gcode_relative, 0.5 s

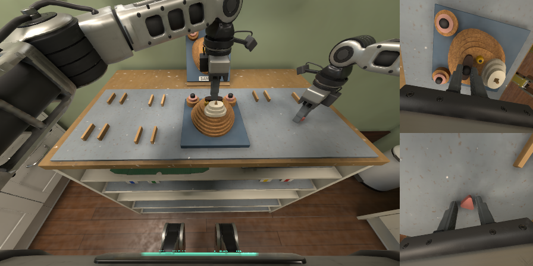R 469 -361 26, 0 0 -100, 59 -81 0, 37. L 482 -44 110, 1 -1 -100, -100 -2 -1, 17. Base. Head 0 50. Camera 116 0 353, 64 0 -77, 0 -100 0

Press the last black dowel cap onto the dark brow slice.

T1 G91 G1 X0.0 Y0.0 Z0.0 A0.0 B0.0 C0.0 S0.3
T2 G91 G1 X0.0 Y0.0 Z6.0 A-0.1 B-0.1 C0.0 S31.6
